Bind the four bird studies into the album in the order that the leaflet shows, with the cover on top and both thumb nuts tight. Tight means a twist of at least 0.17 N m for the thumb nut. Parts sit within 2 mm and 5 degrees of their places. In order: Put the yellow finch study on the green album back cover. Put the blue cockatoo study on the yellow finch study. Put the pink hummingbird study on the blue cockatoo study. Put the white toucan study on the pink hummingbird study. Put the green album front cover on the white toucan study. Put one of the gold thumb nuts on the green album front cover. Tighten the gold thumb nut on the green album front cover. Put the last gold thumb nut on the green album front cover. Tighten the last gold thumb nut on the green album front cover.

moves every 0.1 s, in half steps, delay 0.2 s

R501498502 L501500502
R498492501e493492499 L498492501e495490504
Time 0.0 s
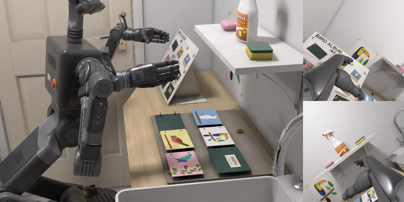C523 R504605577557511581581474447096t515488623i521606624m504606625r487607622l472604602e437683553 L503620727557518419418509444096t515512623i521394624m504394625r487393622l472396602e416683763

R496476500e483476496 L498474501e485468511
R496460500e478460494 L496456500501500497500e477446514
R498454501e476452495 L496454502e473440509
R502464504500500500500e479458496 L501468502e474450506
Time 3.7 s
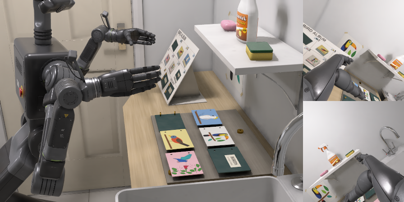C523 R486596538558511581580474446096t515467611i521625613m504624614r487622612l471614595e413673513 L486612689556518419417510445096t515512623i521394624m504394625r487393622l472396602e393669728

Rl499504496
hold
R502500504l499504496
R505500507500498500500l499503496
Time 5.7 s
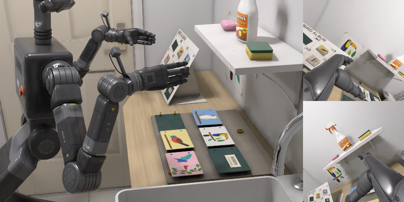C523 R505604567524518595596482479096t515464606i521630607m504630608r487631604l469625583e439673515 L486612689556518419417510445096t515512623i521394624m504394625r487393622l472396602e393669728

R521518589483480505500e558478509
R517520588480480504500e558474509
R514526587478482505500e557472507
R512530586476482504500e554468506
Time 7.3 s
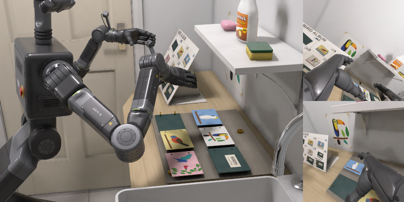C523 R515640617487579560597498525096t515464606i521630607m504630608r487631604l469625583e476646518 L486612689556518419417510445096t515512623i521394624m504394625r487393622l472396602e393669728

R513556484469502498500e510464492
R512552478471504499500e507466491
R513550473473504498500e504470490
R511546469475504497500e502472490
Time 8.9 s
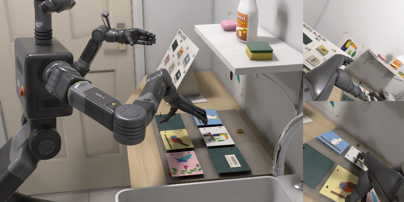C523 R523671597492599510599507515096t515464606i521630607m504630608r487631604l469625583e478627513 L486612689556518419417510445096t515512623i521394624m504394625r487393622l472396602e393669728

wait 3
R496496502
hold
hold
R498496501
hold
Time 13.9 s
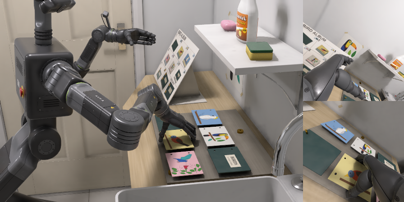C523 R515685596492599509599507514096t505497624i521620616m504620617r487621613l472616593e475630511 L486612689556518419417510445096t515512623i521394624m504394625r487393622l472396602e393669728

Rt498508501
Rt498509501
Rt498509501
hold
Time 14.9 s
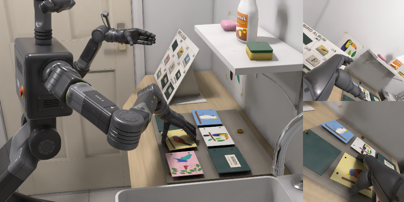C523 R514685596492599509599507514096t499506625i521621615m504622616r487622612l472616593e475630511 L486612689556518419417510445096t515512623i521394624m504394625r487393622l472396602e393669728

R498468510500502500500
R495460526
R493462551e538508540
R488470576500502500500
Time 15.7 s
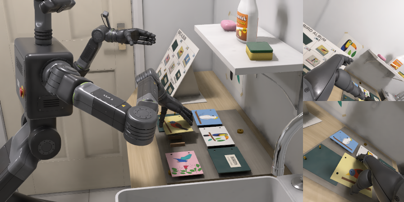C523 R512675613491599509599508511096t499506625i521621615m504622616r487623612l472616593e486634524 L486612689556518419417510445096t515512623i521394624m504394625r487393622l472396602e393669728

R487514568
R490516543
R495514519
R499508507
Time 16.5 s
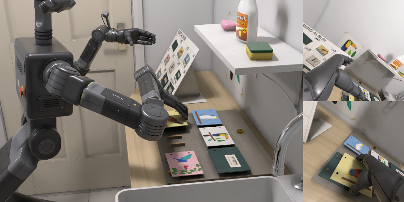C523 R510679631491599510599509508096t499506625i521621615m504622616r487623612l472616593e494643546 L486612689556518419417510445096t515512623i521394624m504394625r487393622l472396602e393669728

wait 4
R499498498
hold
R499498498
hold
hold
R498498505500502500500
R496498512e506496515
R494498522500504500500
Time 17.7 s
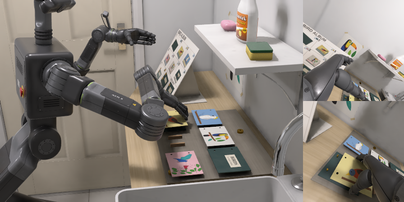C523 R510679631491599510599509508096t499506625i521621615m504622616r487623612l472616593e494643546 L486612689556518419417510445096t515512623i521394624m504394625r487393622l472396602e393669728

R494500526500504500500
R494502528500504500500
R495502524500504500500
R494502518
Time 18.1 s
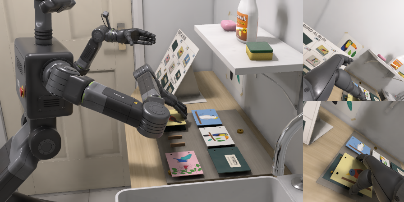C523 R509680635491599510599509506096t499506625i521621615m504622616r487623612l472616593e495643550 L486612689556518419417510445096t515512623i521394624m504394625r487393622l472396602e393669728

R496504510500502500500
R497506503
R497506499
R499504498
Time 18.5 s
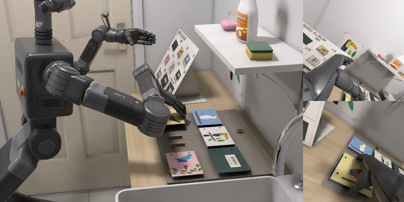C523 R508681639491599510600509504096t499506625i521621615m504622616r487623612l472616593e496644555 L486612689556518419417510445096t515512623i521394624m504394625r487393622l472396602e393669728

R499504498
R498504501
R497504503
R496500502
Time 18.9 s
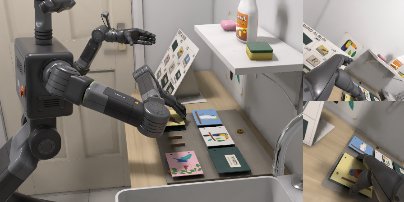C523 R509682639491599510600509504096t499506625i521621615m504622616r487623612l472616593e495645555 L486612689556518419417510445096t515512623i521394624m504394625r487393622l472396602e393669728

R498500496
R500498494
R501500493
hold
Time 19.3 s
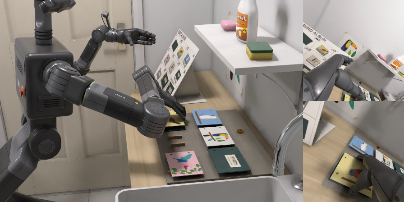C523 R508683639491599510600509504096t499506625i521621615m504622616r487623612l472616593e495645555 L486612689556518419417510445096t515512623i521394624m504394625r487393622l472396602e393669728

R501500497
R498502501
R496506502
R496508502
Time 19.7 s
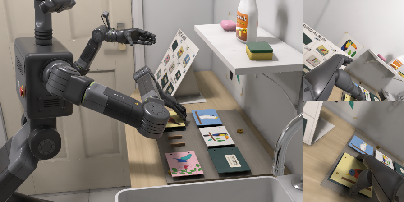C523 R509683638491599510600509504096t499506625i521621615m504622616r487623612l472616593e495645554 L486612689556518419417510445096t515512623i521394624m504394625r487393622l472396602e393669728

hold
R500500500
hold
hold
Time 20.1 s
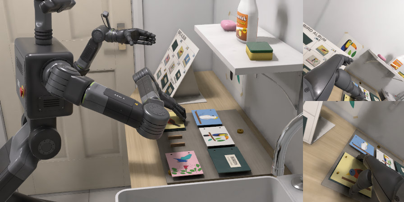C523 R508685639491599510600509504096t499506625i521621615m504622616r487623612l472616593e495646555 L486612689556518419417510445096t515512623i521394624m504394625r487393622l472396602e393669728

hold
Rt500504500i500499500m500499500r500499501
Rt501500500i500500501m500500501r500500501
Rt500499500i500501499m500501499r500501499
Rt500498500i500502498m500502498r500502498l500502498
Rt500498500i500503497m500502497r500502497l500503497
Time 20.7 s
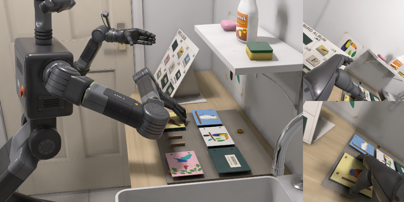C523 R509685639491599510600509504096t499506624i521622614m504623616r487623612l472616593e495646555 L486612689556518419417510445096t515512623i521394624m504394625r487393622l472396602e393669728

R497494499t500498499i500503497m500503497r500503497l499504496
R497484499t505484495i500505495m500505495r500505495l499505494
R500474500t509477493i500502498m500503498r500503497l499503497
R506464500t509476492i500500501m500499500r500499500l500500499
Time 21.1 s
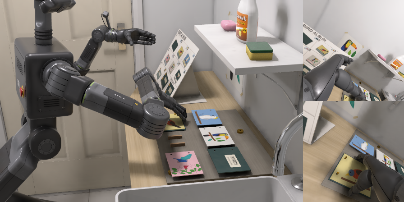C523 R509685639491599510600509504096t499504624i521624612m504625614r487625610l472618591e495646555 L486612689556518419417510445096t515512623i521394624m504394625r487393622l472396602e393669728

R513458501t509484494i500497503m500497503r500497503l500499502
R533458501t507491497i500495504m500495504r500495504l501497503e512470502
R556464505i500495504m500496504r500495504l501497503
R584474504499498498500t503498499i500495503m500495503r500495504
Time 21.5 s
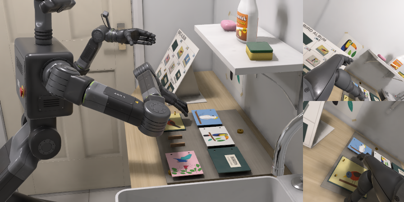C523 R510678639491599510600509504096t510479617i521626611m504626612r487627608l471620589e496644555 L486612689556518419417510445096t515512623i521394624m504394625r487393622l472396602e393669728

R598484507i500497502m500496502
R610492509501496497500
R610498509m500499501
R601504508500498496500
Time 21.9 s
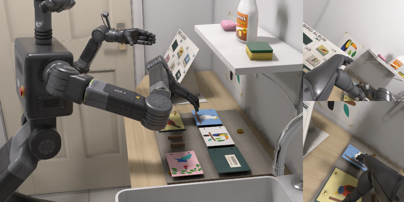C523 R525673640491599510599509505096t515474615i521620615m504621616r487621613l472617592e498638556 L486612689556518419417510445096t515512623i521394624m504394625r487393622l472396602e393669728

R583510507e505490522
R556512505
R533512501501500497500
R513508501
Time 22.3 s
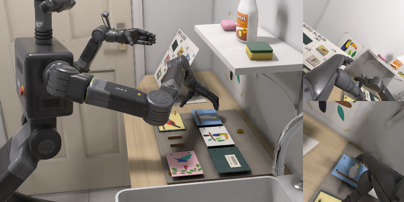C523 R545674642491599509599508507096t515474615i521620615m504620617r487621613l472617592e499636561 L486612689556518419417510445096t515512623i521394624m504394625r487393622l472396602e393669728

R504506498
hold
hold
hold
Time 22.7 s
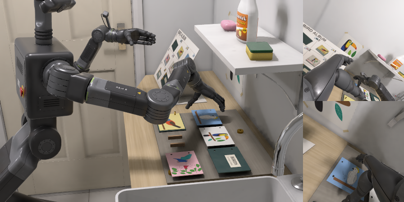C523 R550676642492599510599507507096t515474615i521620615m504620617r487621613l472617592e499636563 L486612689556518419417510445096t515512623i521394624m504394625r487393622l472396602e393669728

R496502500
R496510500
R494522500502500499500
R494532500
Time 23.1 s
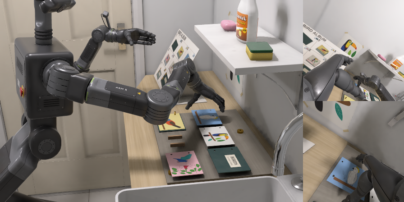C523 R550677642492599510600507507096t515474615i521620615m504620617r487621613l472617592e499637562 L486612689556518419417510445096t515512623i521394624m504394625r487393622l472396602e393669728

R495534498
R497528499
R497518499
R497510499
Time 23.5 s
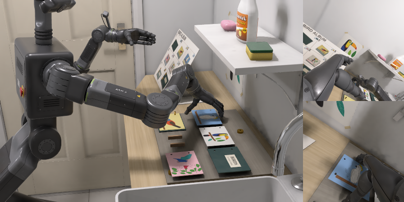C523 R549683642493599510600507507096t515474615i521620615m504620617r487621613l472617592e498640562 L486612689556518419417510445096t515512623i521394624m504394625r487393622l472396602e393669728

hold
hold
hold
Rt499501501
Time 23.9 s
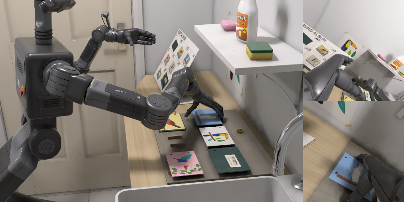C523 R549686642493599510600507507096t515474615i521620615m504620617r487621613l472617592e498641562 L486612689556518419417510445096t515512623i521394624m504394625r487393622l472396602e393669728

Rt499507504
hold
Rt498508504
Rt497508503
Rt497508503
Rt497508503
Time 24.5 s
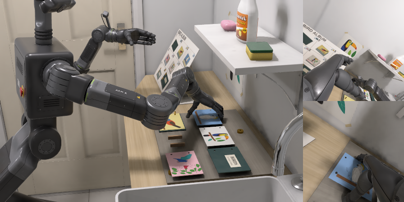C523 R549686642493599510600507507096t513482619i521620615m504620617r487621613l472617592e498641562 L486612689556518419417510445096t515512623i521394624m504394625r487393622l472396602e393669728

Rt498508503
Rt497508502
Rt496508502
Rt496509502
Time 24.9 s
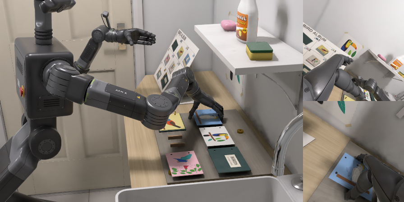C523 R549686642493599510600507507096t509492623i521620615m504620617r487621613l472617592e498641562 L486612689556518419417510445096t515512623i521394624m504394625r487393622l472396602e393669728

Rt496509501
Rt496509501
Rt495509501
Rt497508501
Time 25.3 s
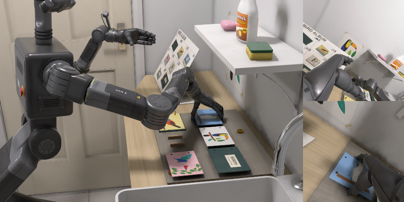C523 R549686642493599510600507507096t505501625i521620615m504620617r487621613l472617592e498641562 L486612689556518419417510445096t515512623i521394624m504394625r487393622l472396602e393669728

Rt499507501i500498501
Rt502507501
Rr500498501
hold
R500494500t502506501
R497488499
R496476500
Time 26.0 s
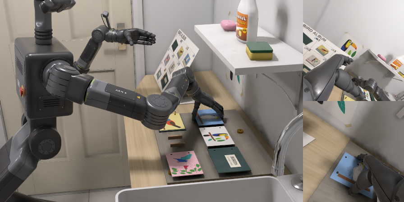C523 R549686642493599510600507507096t502504625i521621615m504621617r487622613l472617592e498641562 L486612689556518419417510445096t515512623i521394624m504394625r487393622l472396602e393669728

R488466496
R471458493
R446462484e501486471
R417470476
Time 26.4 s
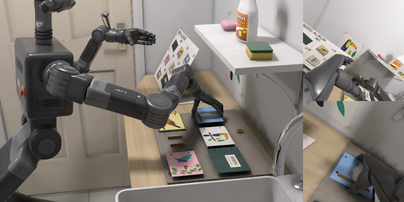C523 R548682642493599510600507507096t503504625i521621615m504621617r487621613l472617592e498640561 L486612689556518419417510445096t515512623i521394624m504394625r487393622l472396602e393669728

R395482472499498503500
R381492469
R386502469
R395510472499498503500e489510472
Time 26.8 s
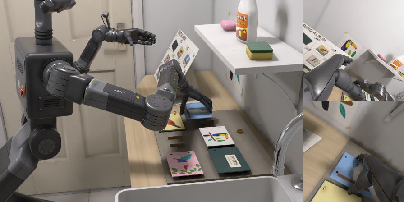C523 R533676638493599511600506507096t503504625i521621615m504621617r487621613l472617592e497639554 L486612689556518419417510445096t515512623i521394624m504394625r487393622l472396602e393669728

R417516478
R444518486
R468518491499500503500
R488510496499500503500
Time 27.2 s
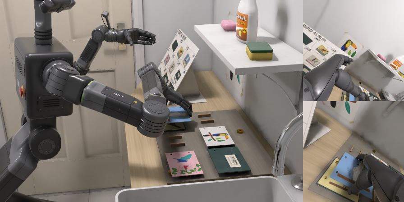C523 R513677633492599510599507508096t503504625i521621615m504621617r487621613l472617592e495641548 L486612689556518419417510445096t515512623i521394624m504394625r487393622l472396602e393669728

hold
hold
hold
hold
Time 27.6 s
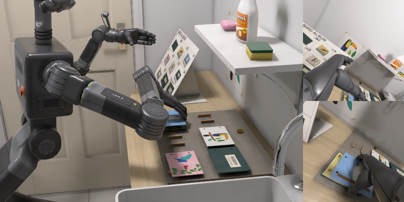C523 R509680632491599510599508508096t503504625i521621615m504621617r487621613l472617592e494643547 L486612689556518419417510445096t515512623i521394624m504394625r487393622l472396602e393669728

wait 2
R499498503
R499498507
R498500516
R498502520501500497500
R498504522
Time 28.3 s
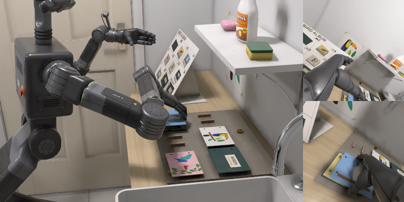C523 R509680633491599510599508508096t503504625i521621615m504621617r487621613l472617592e494643548 L486612689556518419417510445096t515512623i521394624m504394625r487393622l472396602e393669728

R499506518
R496506512
R498504505
R499504503
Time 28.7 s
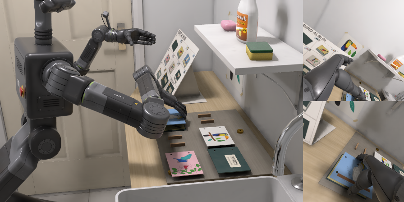C523 R509681637492599510599507508096t503504625i521621615m504621617r487621613l472617592e495644552 L486612689556518419417510445096t515512623i521394624m504394625r487393622l472396602e393669728

R500506500502500499500
R498506501
R497504499
R496502502
